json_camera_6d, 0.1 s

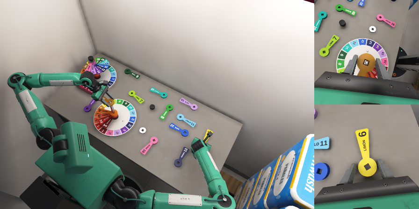R 298 252 1443, 30 6 95, 84 45 -29, 60. L -294 -18 1397, 51 62 60, -37 79 -50, 48. Base. Camera 1371, -1 -54 -84
{"right": {"position": [0.298, 0.252, 1.443], "rotation": [0.445, -0.891, -0.088, 0.843, 0.450, -0.294], "gripper": 0.060}, "left": {"position": [-0.294, -0.018, 1.397], "rotation": [0.779, -0.034, -0.627, -0.366, 0.787, -0.497], "gripper": 0.048}, "base": [0.000, 0.000, 0.000]}

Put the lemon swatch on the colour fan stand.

{"right": {"position": [0.298, 0.252, 1.443], "rotation": [0.445, -0.891, -0.089, 0.843, 0.451, -0.294], "gripper": 0.041}, "left": {"position": [-0.294, -0.003, 1.419], "rotation": [0.779, -0.034, -0.626, -0.365, 0.787, -0.497], "gripper": 0.042}, "base": [0.000, 0.000, 0.000]}
